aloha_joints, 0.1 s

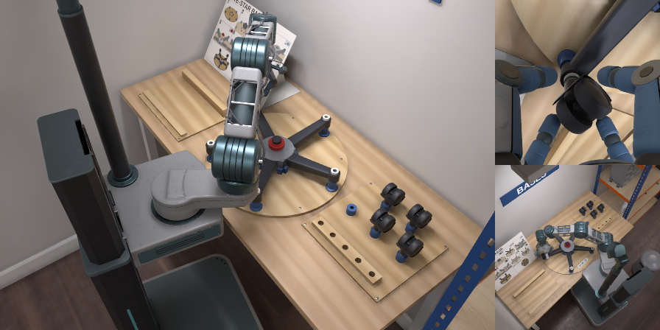R joints 22 -77 43 68 -16 70 -102, 447 351 126, -10 2 -99, -99 13 10, 72, tips 0 -44 157, 43 0 158, 0 47 157, -44 0 158. Torso joints 584. Base. Camera -83 -820 1130, 27 63 -73, 91 -41 -1
[0.384, -1.346, 0.752, 1.187, -0.282, 1.230, -1.780, 0.45, 0.000, -0.044, 0.157, 0.043, 0.000, 0.158, 0.000, 0.047, 0.157, -0.044, 0.000, 0.158, 0.584, 0.000, 0.000, 0.000]

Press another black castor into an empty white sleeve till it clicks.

[0.438, -1.474, 0.720, 1.169, -0.069, 1.253, -1.897, 0.43, 0.000, -0.044, 0.158, 0.044, 0.000, 0.158, 0.000, 0.044, 0.157, -0.044, 0.000, 0.158, 0.588, 0.000, 0.000, 0.000]
